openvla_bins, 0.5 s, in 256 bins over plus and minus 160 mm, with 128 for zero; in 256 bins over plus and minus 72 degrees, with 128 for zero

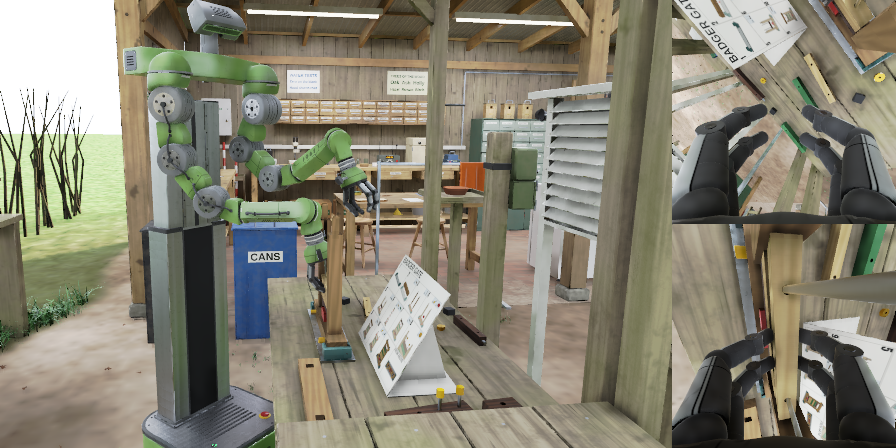R -26 198 1727, 26 94 23, 96 -28 8, 19, tips 19 -17 146, 18 19 146, -18 18 146, -18 -18 146. L 99 -49 1835, 37 93 2, -73 27 63, 38, tips 19 27 146, 18 -27 146, -18 -27 146, -18 28 146. Base. Camera 1364, 1 -98 -18

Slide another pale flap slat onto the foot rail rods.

128 128 128 128 128 128 51 128 120 130 129 141 132 129 141 132 129 117 131 128 128 128 128 128 128 97 128 130 128 128 125 128 128 125 128 128 130 128 128 128 128
